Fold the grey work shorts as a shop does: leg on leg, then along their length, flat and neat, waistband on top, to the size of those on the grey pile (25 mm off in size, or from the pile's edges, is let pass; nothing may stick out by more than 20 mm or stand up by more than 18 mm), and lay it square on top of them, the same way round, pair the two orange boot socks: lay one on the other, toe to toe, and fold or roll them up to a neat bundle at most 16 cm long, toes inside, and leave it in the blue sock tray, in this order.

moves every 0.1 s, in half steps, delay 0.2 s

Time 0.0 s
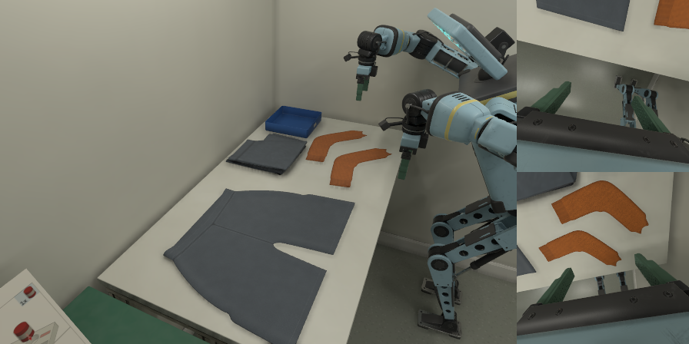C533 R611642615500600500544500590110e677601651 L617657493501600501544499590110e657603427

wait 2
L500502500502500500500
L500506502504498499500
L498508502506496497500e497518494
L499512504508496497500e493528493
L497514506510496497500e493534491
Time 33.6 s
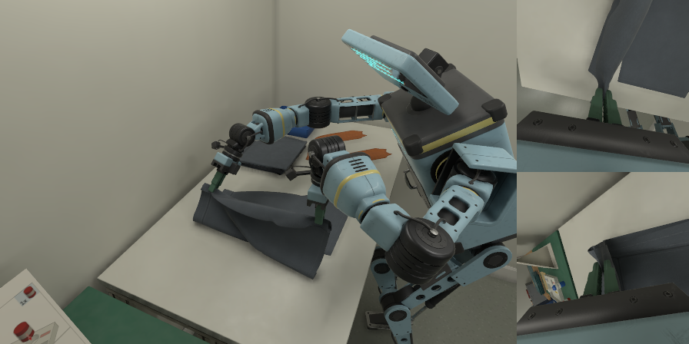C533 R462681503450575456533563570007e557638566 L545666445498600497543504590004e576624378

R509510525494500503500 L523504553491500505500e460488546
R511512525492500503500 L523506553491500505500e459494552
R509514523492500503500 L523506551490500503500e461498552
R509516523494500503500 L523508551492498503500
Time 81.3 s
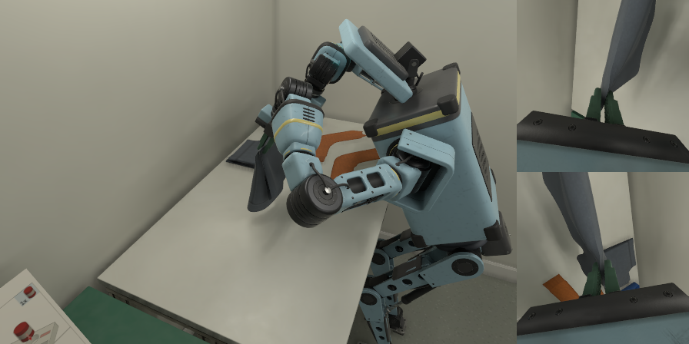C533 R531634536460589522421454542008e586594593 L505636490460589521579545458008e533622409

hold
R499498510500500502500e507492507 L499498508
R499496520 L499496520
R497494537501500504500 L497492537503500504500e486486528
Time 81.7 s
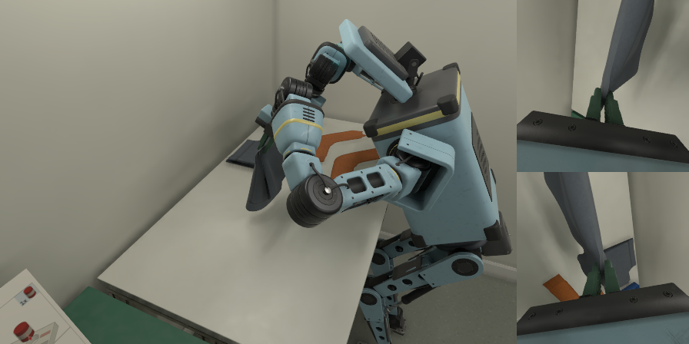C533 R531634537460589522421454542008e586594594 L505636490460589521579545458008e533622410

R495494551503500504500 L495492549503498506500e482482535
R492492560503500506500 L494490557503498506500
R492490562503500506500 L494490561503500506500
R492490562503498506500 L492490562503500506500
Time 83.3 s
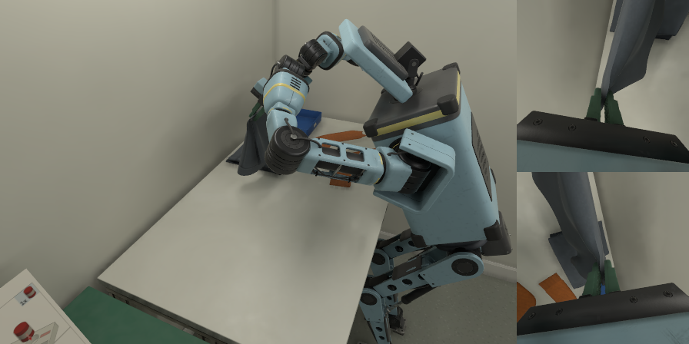C533 R522629586447581526428441537008e604600626 L498631540448581526573558464008e521612453

R486500562 L486500560505500505500
R484500563503500506500 L486498560503500506500
R484502563503500508500e521510521 L486498560503498508500
R484500561503500508500e523508521 L484498561503498508500
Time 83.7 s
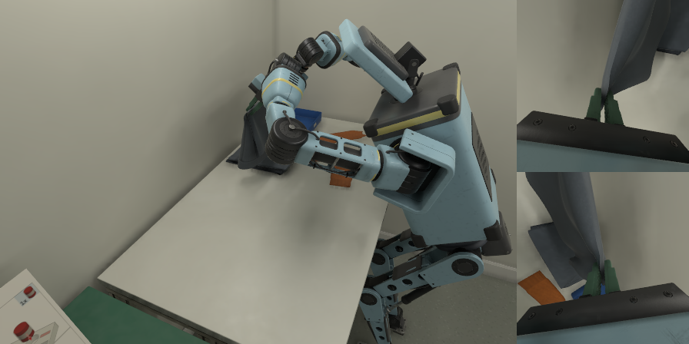C533 R519629599444578528430437535008e608603631 L495631553444578528570562466008e521612464

R484498559503498508500 L484500559503500508500
R482502559503498506500 L483500557503500508500
R480504559503500506500 L481500557503500508500
R478500560503500508500 L479500557505498507500
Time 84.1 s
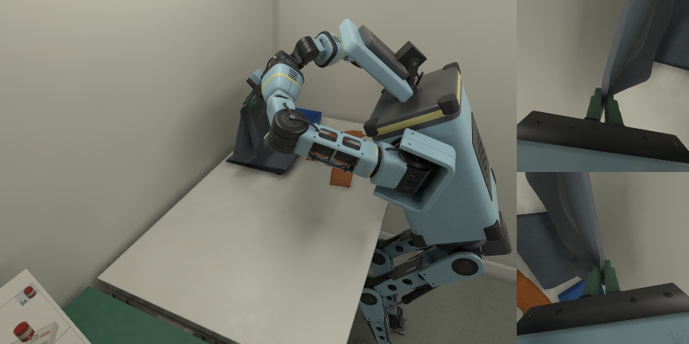C533 R515630613440575528433434533008e612606636 L491631566440575529567566467008e523611475

R477500558505500507500 L479500555505498507500
R477502556505500507500 L477500554503500506500
R475502554503500508500 L473502554503500506500
R473504552503498508500 L471504552503500508500
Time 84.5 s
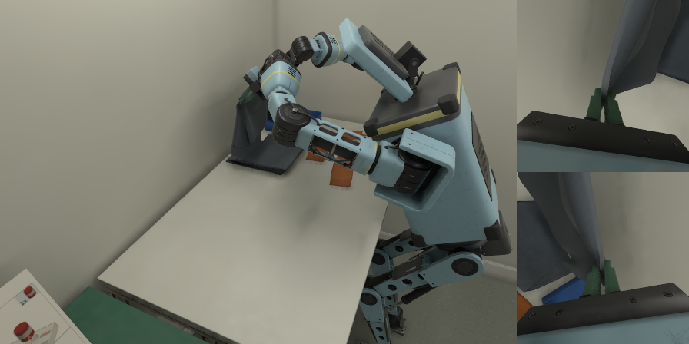C533 R510630625437571531436430531008e614609638 L487632578437572530565570469008e527612487

R469506553503498508500e500508502 L470504550505500509500
R466508549505500509500 L468506547505500509500
R467508543505500509500 L467508541505498509500
R476508531 L474506530503498508500
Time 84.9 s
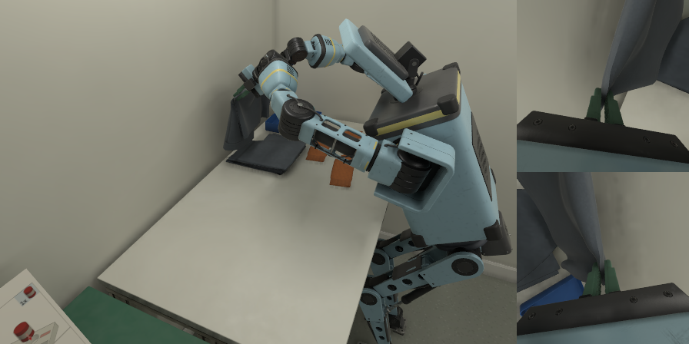C533 R503632637433567531440426528008e613612638 L480633589433568532561574472008e532614498

R485504520503500504500 L482504519
R493500509 L491500507501500504500
hold
hold
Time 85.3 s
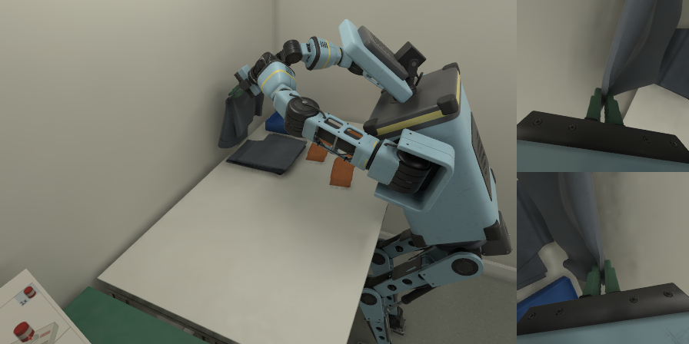C533 R499633641431564532442423527008e612614638 L476635594431565532559576473008e536615504

hold
hold
hold
hold
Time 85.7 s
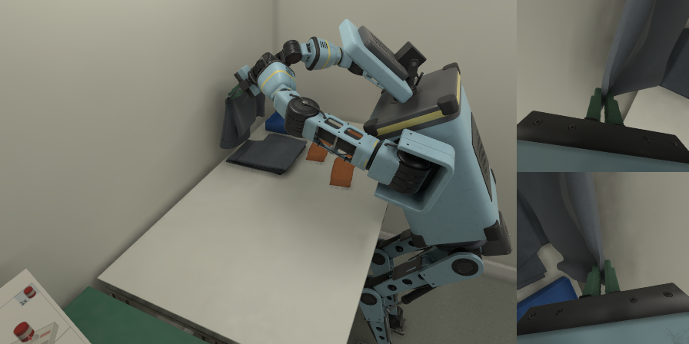C533 R499633641431564532442423527008e612614638 L476635594431564532558576473008e536615504

hold
hold
hold
hold
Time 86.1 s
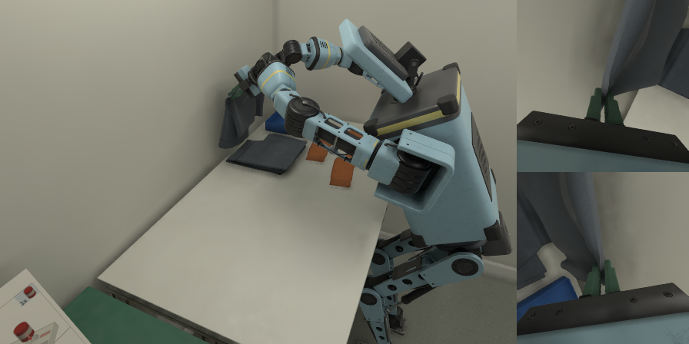C533 R499633641431564532442423527008e612614638 L476635594431564532558576473008e535615504

hold
hold
hold
hold
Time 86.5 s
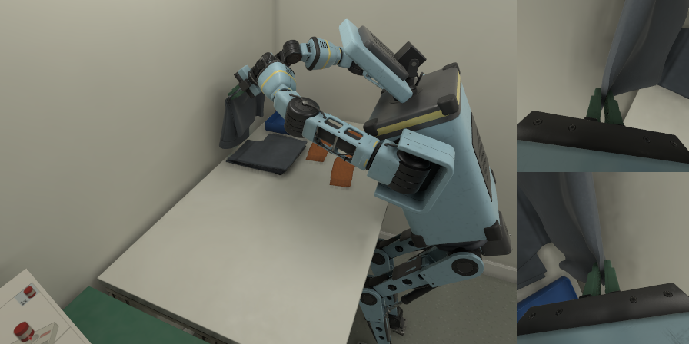C533 R499633641431564532442423527008e612614638 L476635594431564532558576473008e535615504

hold
hold
hold
hold
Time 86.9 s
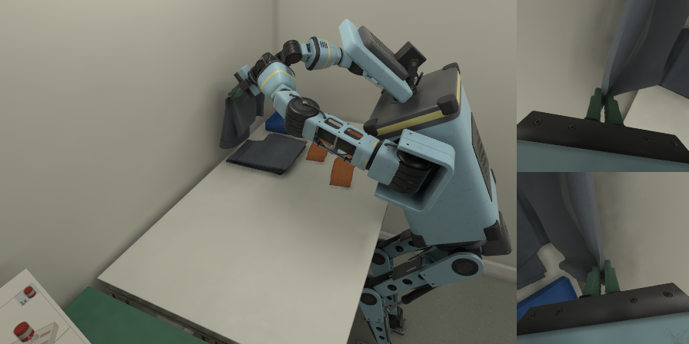C533 R499633641431564532442423527008e612614638 L476635594431564532558576473008e535615503

hold
hold
hold
hold
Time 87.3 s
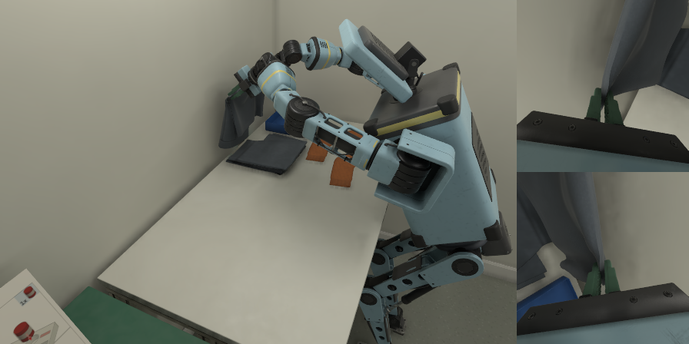C533 R499633641431564532442423527008e612614638 L476635594431564532558576473008e535615503

hold
hold
hold
hold
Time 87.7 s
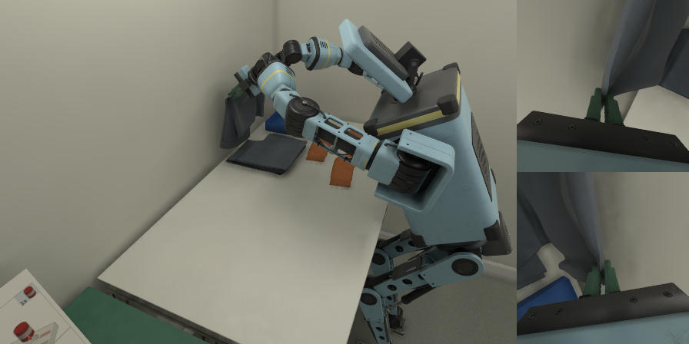C533 R499633641431564532442423527008e612614638 L476635594431564532558576473008e535615504

hold
hold
hold
hold
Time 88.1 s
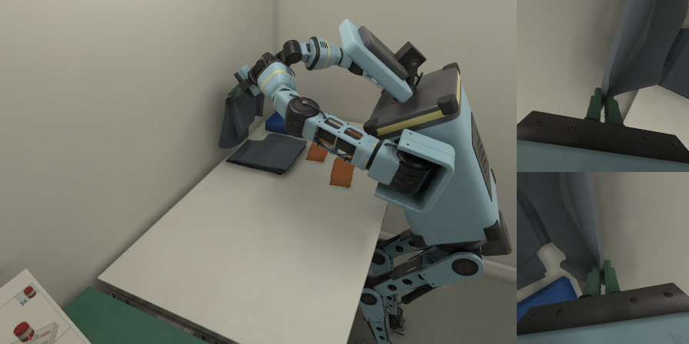C533 R499633641431564532442423527008e612614638 L476635594431564532558576473008e535615504

hold
hold
hold
hold
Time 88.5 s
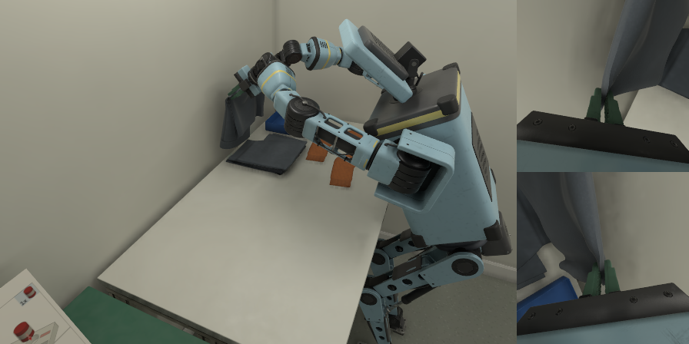C533 R499633641431564532442423527008e612614638 L476635594431564532558576473008e535615504

hold
hold
R498504502 L498502502
R495508505 L495508505
R489516510 L491518509
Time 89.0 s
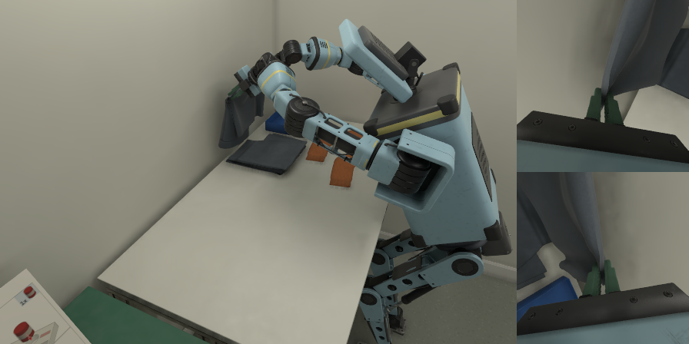C533 R499633641431564532442423527008e612614638 L476635594431564532558576473008e536615504

R487524512 L487524512
R489530512 L489526512502500500500
R493530509500500502500 L493528509
R497530504 L497530504e496512501
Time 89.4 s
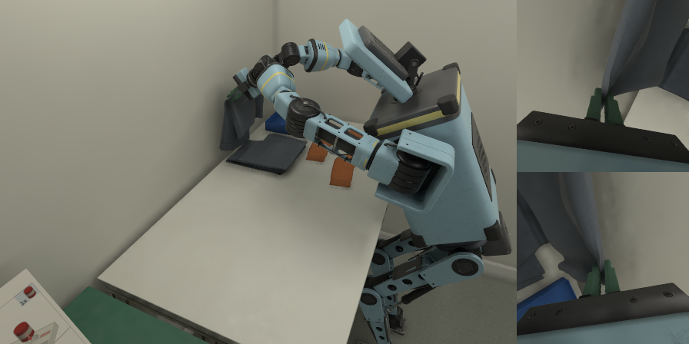C533 R497637643431564532442424527008e610616637 L474639596431565532559576473008e537618507

R500532502 L500532502500500502500e493510495
R504532499 L502532500
R506536497 L504536497
R507532495 L506534497
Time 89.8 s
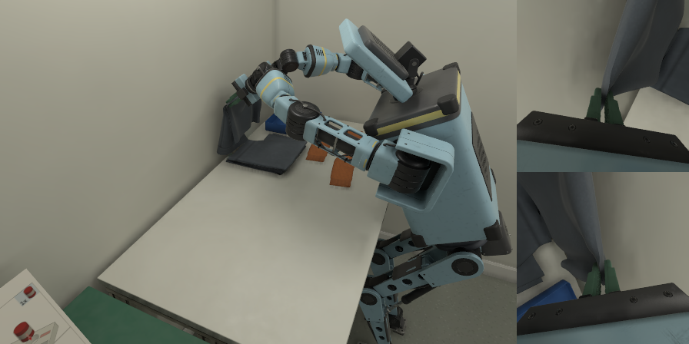C533 R497644644430564532442423527008e610620639 L474646597430564532558577473008e536621506

R509530495 L507532495
R513528494 L513528492
R517524494 L517524492
R523522489e518504512 L521522489
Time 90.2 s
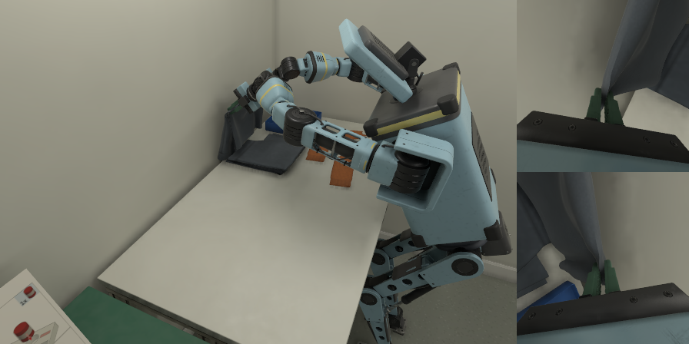C533 R498652643430564532442423527008e612623640 L475653596431564533558577474008e533625503

R526520486e520500511 L527522488
R526518486 L526522486
R525518489 L524518487
R525524489500500502500 L524522487500500502500
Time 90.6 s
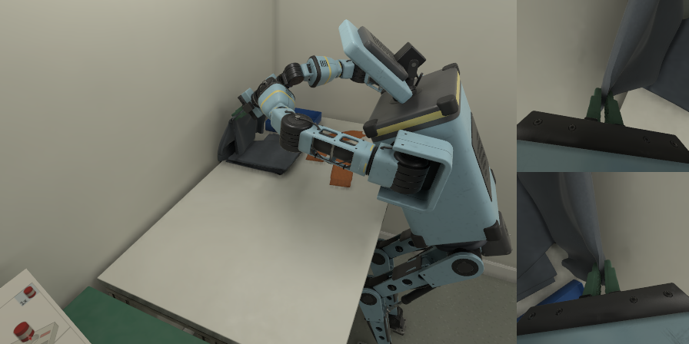C533 R503656641430564532442423527008e617624643 L480658594430564533558577474008e530627499

R525520489 L525520489
R527520488500500502500 L525520489500500502500
R525518489502500502500 L525520489500500502500e492504489
R525518489502500502500 L523520489500498502500e494504489
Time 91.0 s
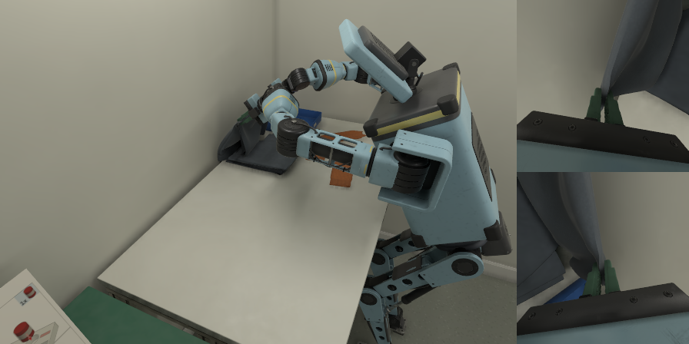C533 R508661638429563532443422527008e621626645 L486662591430563533557578474008e528629495

R523516489 L521518489500498502500e497502490
R517512494500500502500 L517512494500500502500e497504492
R509510495 L511508494
R504506497
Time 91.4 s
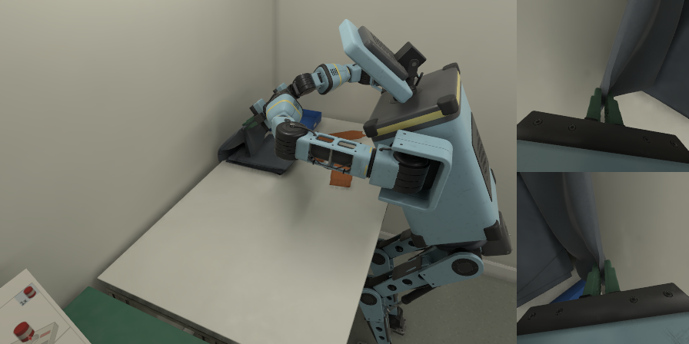C533 R514664636429562533444421526008e624628647 L491666589429562533556579475008e527630493

hold
L500500500
hold
L500500500
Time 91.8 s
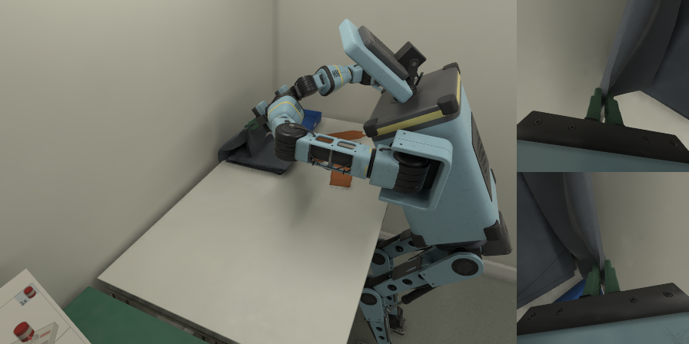C533 R514665636429562533444421526008e625628647 L492667589429562533556579474008e527630493

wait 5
R506502497500500502500 L504502497500500502500
R509506495 L509508495
R517514494500500502500 L517514492502500502500
R523518491503500504500 L523518489503500504500
R527522488503500504500 L528524486501500504500
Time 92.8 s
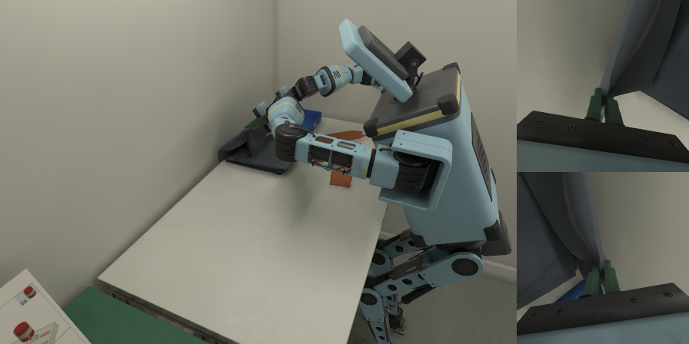C533 R516666635428561533445421526008e626629648 L493668588428561533556579475008e526631492

R529522488503500504500 L528524486501500504500
R529524488 L528524486501500504500
R528524486501500504500 L528524484
R526522486503500504500 L528524484501500504500
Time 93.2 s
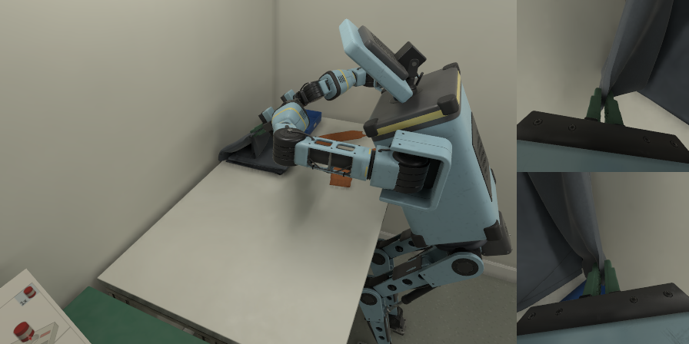C533 R521671633427559534447419525008e630633649 L499673585427559534553581476008e525634490

R528524486503500504500 L528526486e500508498
R529524488503500504500 L528526486503498504500
R529524488 L530524486503498504500
R528524486501500504500 L528524486501500504500
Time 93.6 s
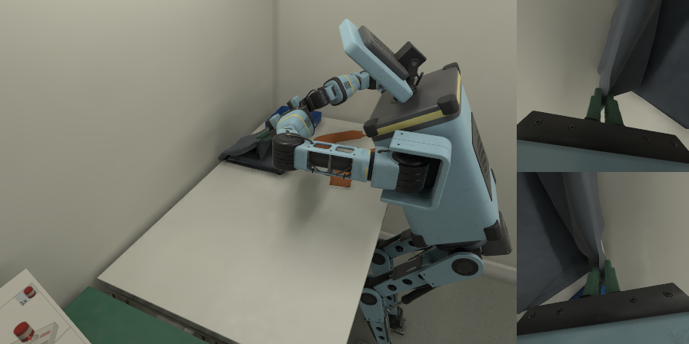C533 R527676630425556535449417524008e634636650 L505678582425557535552582476008e525636489

R528524486 L528524486501500504500
R528524486503500504500 L528524486501500504500
R529524488503500504500e517510504 L528524486501500504500
R531522488e514508502 L530524486
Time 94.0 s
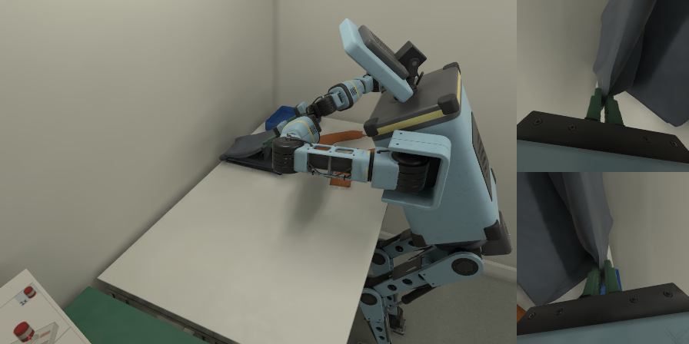C533 R533682627424555535451416523008e638639651 L512683579424554535550584477008e525640488

R528522486503500504500e512508502 L530524486501500504500
R528524486e514514502 L528524486503500504500
R528524486501500504500 L528524486503500504500
R529522488501500504500 L528522486
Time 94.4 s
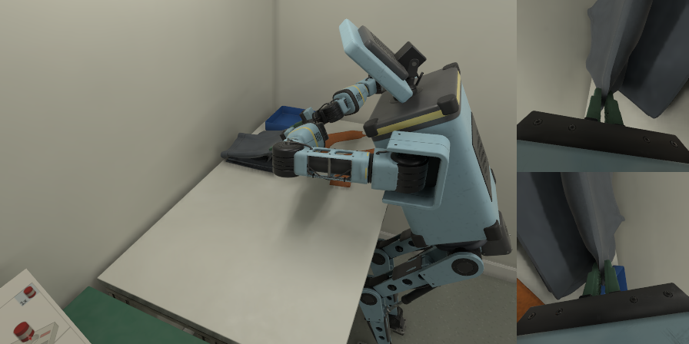C533 R540687624422552536453415522008e641642652 L518688576423552536547585478008e525644488

R527520488503500504500 L527522488501498504500e505510509
R519516491 L519516491
R513510494 L511510494
L505506495500500500500
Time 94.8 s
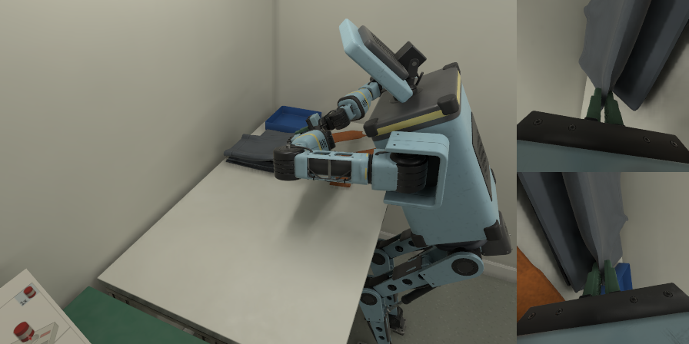C533 R545691621421550536455413521008e644645652 L524693573421550536545587479008e526646490

hold
R500500500
hold
hold
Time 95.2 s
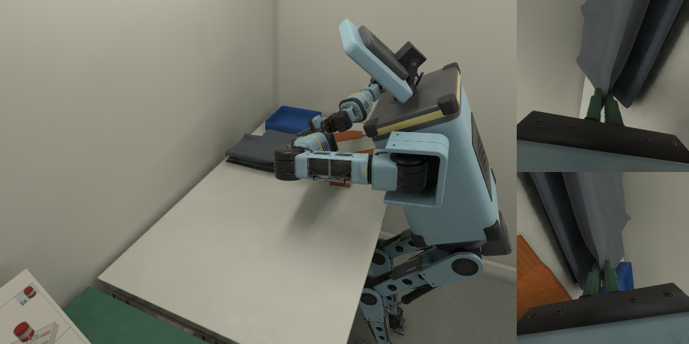C533 R546693621421550536455413521008e644645652 L525694573421550536545587479008e526647490

hold
R504502497 L502500498
R508506497 L506504497
R511510494 L511510494
R513510494 L513512494
R511510494 L511510494
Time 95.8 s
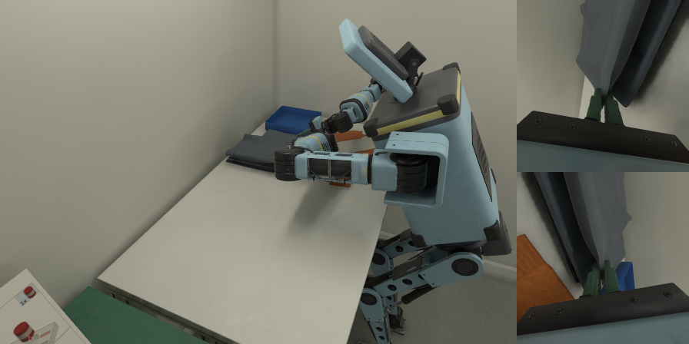C533 R548694620421550536455413521008e644646652 L526695572421550536545587479008e527648490

R508508497 L508506497
R504504497 L504504497
hold
hold
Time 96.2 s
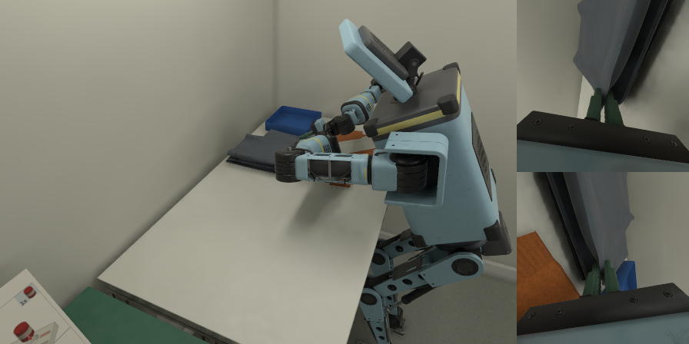C533 R549695619421550536455413521008e645647652 L528697571421550536545587479008e527649490

hold
R502498500
R502498500500500500507 L500500500500500500507
hold
R500498500500500500510 L500498500500500500513
R500498500
